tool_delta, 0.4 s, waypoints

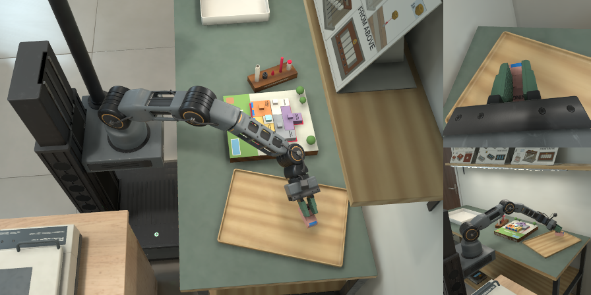R 247 1385 589, 31 45 -84, -94 0 -35, 17. Base. Camera 1485, -2 86 51, 100 2 0

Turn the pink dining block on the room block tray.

R472502508488500506483 B500500500
